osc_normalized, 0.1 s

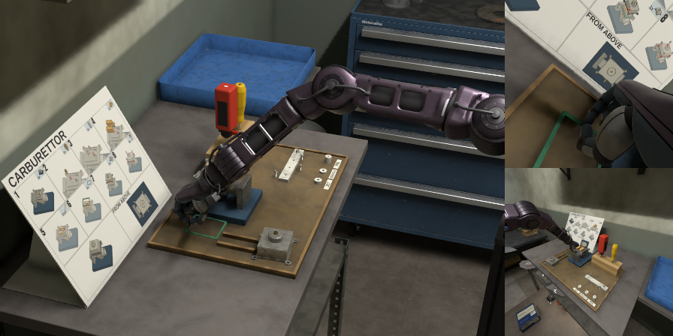R 166 -756 925, 0 0 -100, 0 -100 0, 0, tips 14 32 90, 16 45 91, 5 38 54, -8 35 49, -18 35 44. Base. Camera 1495 -35 2002, -78 -34 -53, -40 91 1

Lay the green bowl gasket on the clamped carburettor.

[-0.004, 0.018, 0.012, 0.000, 0.001, -0.045, 1.00, 0.000, 0.000, 0.000, 0.000, 0.000, 0.000, 0.000, 0.000, 0.000, 0.000, 0.000, 0.000, 0.000, 0.000, 0.000, 0.000, 0.000, 0.000]
